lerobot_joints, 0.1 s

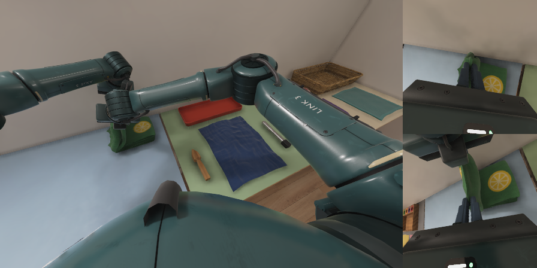R joints 93 -5 -101 80 -130 51 -79, 530 206 179, 60 45 -65, 22 -89 -41, 7. L joints 95 23 -101 67 -121 85 55, 661 238 181, 42 47 -78, 23 -89 -40, 7. Torso joints 382. Base. Head -12 48. Camera 106 -16 508, 65 -14 -74, -21 -98 0
{"right_j1.pos": 93.3, "right_j2.pos": -5.4, "right_j3.pos": -101.5, "right_j4.pos": 80.1, "right_j5.pos": -130.4, "right_j6.pos": 51.5, "right_j7.pos": -78.8, "right_grip.pos": 6, "left_j1.pos": 94.8, "left_j2.pos": 22.7, "left_j3.pos": -101.5, "left_j4.pos": 66.7, "left_j5.pos": -121.0, "left_j6.pos": 85.2, "left_j7.pos": 55.0, "left_grip.pos": 6, "t1.pos": 381.9, "forward.pos": 0.0, "left.pos": 0.0, "turn_left.pos": 0.0, "pan.pos": -12.1, "tilt.pos": 48.1}

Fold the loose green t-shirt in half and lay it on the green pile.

{"right_j1.pos": 95.4, "right_j2.pos": -7.2, "right_j3.pos": -100.2, "right_j4.pos": 79.6, "right_j5.pos": -127.9, "right_j6.pos": 53.6, "right_j7.pos": -79.9, "right_grip.pos": 6, "left_j1.pos": 96.6, "left_j2.pos": 25.0, "left_j3.pos": -100.1, "left_j4.pos": 68.3, "left_j5.pos": -118.7, "left_j6.pos": 87.1, "left_j7.pos": 53.3, "left_grip.pos": 5, "t1.pos": 382.0, "forward.pos": 0.0, "left.pos": -0.1, "turn_left.pos": 0.0, "pan.pos": -12.1, "tilt.pos": 48.0}
